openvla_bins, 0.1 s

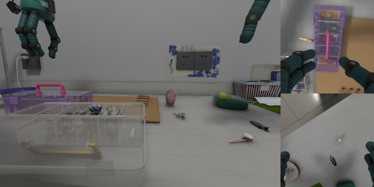R 226 -88 167, 0 98 17, -82 -10 56, 126, tips 0 -75 146, 12 74 147, -12 74 147. L -275 -120 386, 0 98 17, 8 -17 98, 40, tips 0 29 146, 12 -28 147, -12 -28 147. Base. Head 34 10. Camera 884, 0 -98 -17

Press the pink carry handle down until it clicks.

done
